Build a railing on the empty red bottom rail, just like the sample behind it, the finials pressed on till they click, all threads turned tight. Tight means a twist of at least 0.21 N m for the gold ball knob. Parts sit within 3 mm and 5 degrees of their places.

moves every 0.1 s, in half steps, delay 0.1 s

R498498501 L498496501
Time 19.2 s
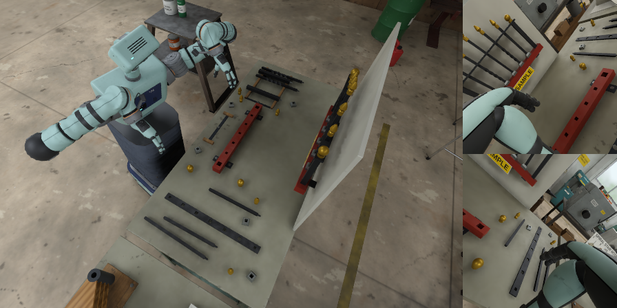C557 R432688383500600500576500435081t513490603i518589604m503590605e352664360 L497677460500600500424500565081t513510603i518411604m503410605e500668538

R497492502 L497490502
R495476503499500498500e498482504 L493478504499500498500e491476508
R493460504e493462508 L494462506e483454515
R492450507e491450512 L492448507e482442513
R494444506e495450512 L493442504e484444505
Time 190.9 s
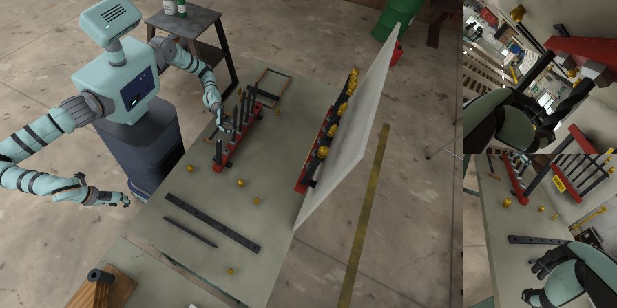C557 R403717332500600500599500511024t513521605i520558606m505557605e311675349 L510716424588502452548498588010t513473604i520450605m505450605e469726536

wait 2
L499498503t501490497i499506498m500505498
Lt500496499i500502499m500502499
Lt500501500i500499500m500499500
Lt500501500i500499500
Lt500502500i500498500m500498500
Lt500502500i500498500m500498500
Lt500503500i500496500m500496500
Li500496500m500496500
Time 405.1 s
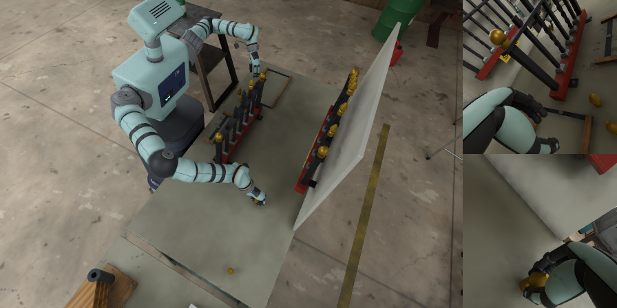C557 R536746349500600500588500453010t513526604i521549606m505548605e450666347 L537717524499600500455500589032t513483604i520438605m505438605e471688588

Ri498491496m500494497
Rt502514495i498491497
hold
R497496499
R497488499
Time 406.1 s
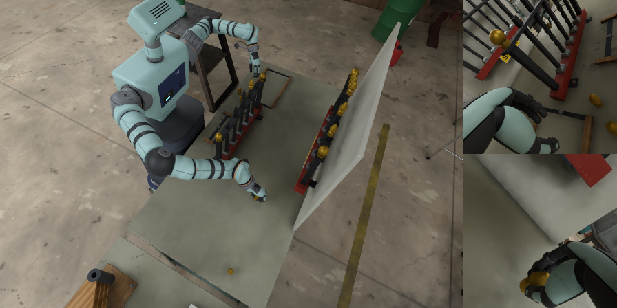C557 R535738351500600500588499453009t512527604i521549606m505548605e449661346 L537717524499600500455500589032t513483604i520438605m505438605e471688588

R478418564t503519493i497488495e492442507
R476416570501498502500
R475416572501496502500m500492496
R475418572501496502500t504518494
R475418575501494502500
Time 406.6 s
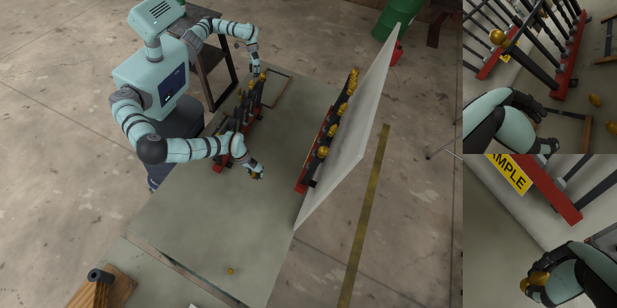C557 R529717369501600499589499455008t512528604i521548605m505548605e446645347 L537717524499600500455500589032t513483604i520438605m505438605e471688588

R473420576501490502500
R471422577501484502500
R470424580500478500500
R470426580500476500500
R469426581503474501500e494456526
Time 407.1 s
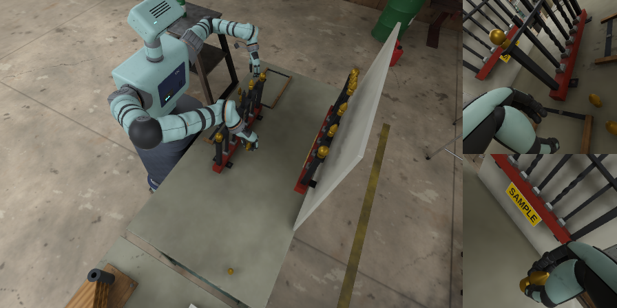C557 R523696390501600499594499466008t513528604i522548605m505548605e444632352 L537717524499600500455500589032t513483604i520438605m505438605e471687588

R469426582501474502500
R469428582501474502500
R469428582501474502500
R471432577502474499500
R473450564502478499500
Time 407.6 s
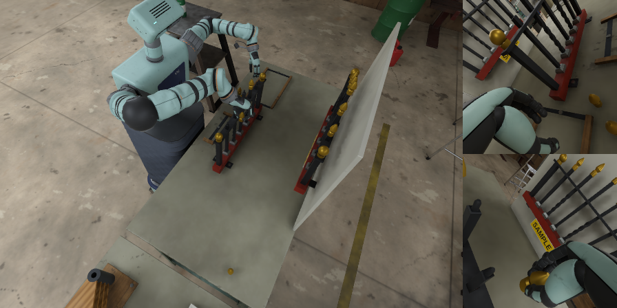C557 R515677412500600499599500489008t513528604i522548605m505548605e442620359 L537717524499600500455500589032t513483604i520438605m505438605e471688588

R479468550501484502500i496487495
R488486529501490502500
R493500513
hold
hold
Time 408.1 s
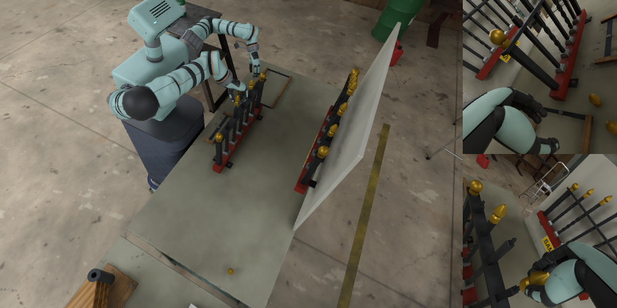C557 R511670424500600499600500502008t513528604i521548606m505548605e443617363 L537717524499600500455500589032t513483604i520438605m505438605e471687588

hold
R495502498499500494500
R493506499498500488500
R491508500498500488500
R493508499
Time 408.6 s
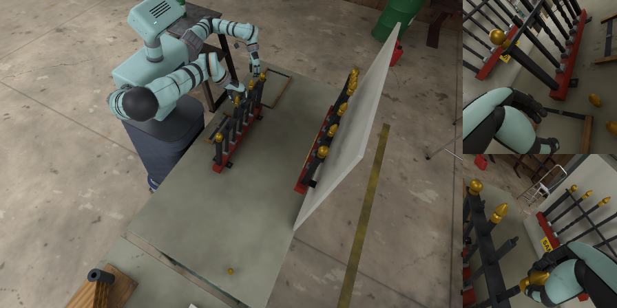C557 R510672424504600499600496502008t513528604i521548606m505548605e442617363 L537717524499600500455500589032t513483604i520438605m505438605e471687588

R495508498
R496506497499500498500
R497502499
Rt505518494
hold
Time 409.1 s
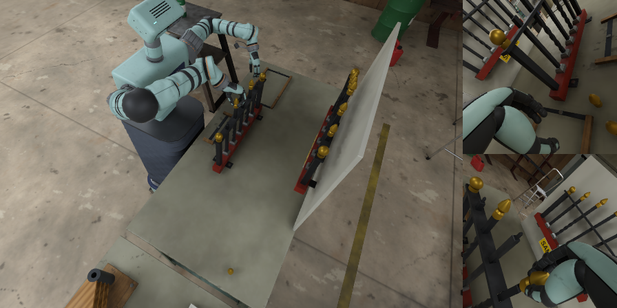C557 R510674424508600498600492502008t513528604i521548606m505548605e442618363 L537717524499600500455500589032t513483604i520438605m505438605e471687588

hold
R497502499
R497510499
R496514497
R496516497
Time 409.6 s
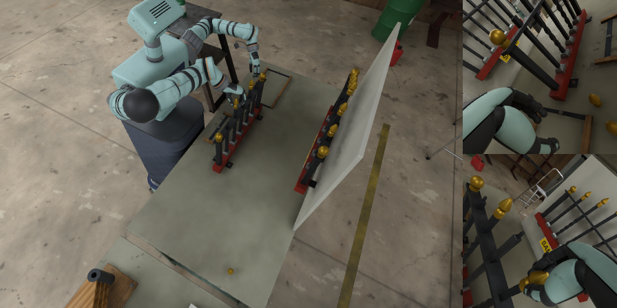C557 R510675424508600498600492502008t514527604i521548606m505547605e443618362 L537717524499600500455500589032t513483604i520438605m505438605e471687588

R496516500t502518493i496486494
R497516499
R498514496t501519493i497489496
R498510496
R498502496
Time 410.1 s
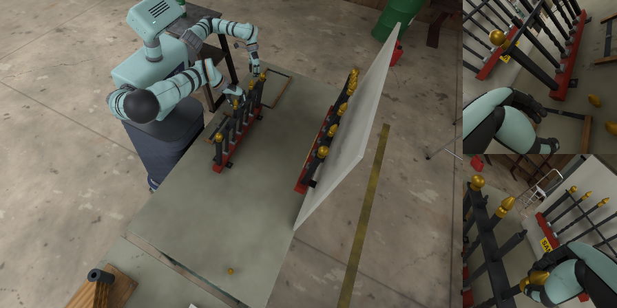C557 R510676424509600498600491502008t514527604i521548606m505547604e443619362 L536717524500600500455500589032t513483604i520438605m505438605e472687588

R498496496
R499496498
R497496499
hold
hold
